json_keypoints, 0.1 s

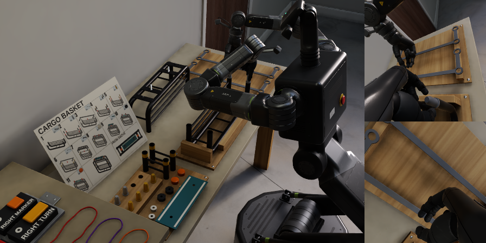R 556 -281 102, -8 77 -63, 7 -62 -78, 14, tips 15 32 125, 24 62 126, 6 61 125, -10 40 66, -21 39 59. L 368 -148 169, 0 1 -100, -59 81 1, 16, tips 15 -25 124, 16 -69 125, 6 -43 73, -10 -40 64, -21 -39 59. Base. Camera -332 1403 1180, 45 -66 -60, -83 -56 0
{"right": {"points": [566.3, -373.7, 177.4, 555.1, -270.1, 115.5, 557.4, -291.5, 88.7], "thumb": [15.2, 31.9, 124.5], "index": [23.8, 61.5, 125.6], "middle": [6.0, 60.9, 125.5], "ring": [-9.8, 39.9, 65.7], "little": [-21.0, 39.3, 59.4]}, "left": {"points": [368.3, -149.5, 289.0, 357.9, -133.9, 169.1, 379.0, -162.7, 168.9], "thumb": [15.4, -25.3, 124.3], "index": [15.5, -69.0, 125.3], "middle": [6.0, -43.0, 73.4], "ring": [-9.9, -40.0, 63.7], "little": [-21.2, -39.0, 58.9]}, "base": [0.0, 0.0, 0.000]}

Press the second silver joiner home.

{"right": {"points": [566.3, -373.6, 177.5, 555.0, -270.2, 115.3, 557.3, -291.6, 88.7], "index": [24.0, 61.1, 124.8], "middle": [6.0, 61.1, 125.6], "ring": [-10.0, 40.1, 66.3], "little": [-20.8, 39.3, 59.4]}, "left": {"points": [374.6, -157.2, 307.9, 363.8, -142.3, 188.0, 384.9, -171.2, 187.8], "thumb": [15.2, -25.2, 124.3], "index": [14.6, -68.9, 125.3], "middle": [6.1, -43.3, 74.4], "ring": [-9.9, -40.0, 65.7], "little": [-21.3, -39.6, 59.3]}, "base": [-0.1, 0.1, 0.000]}
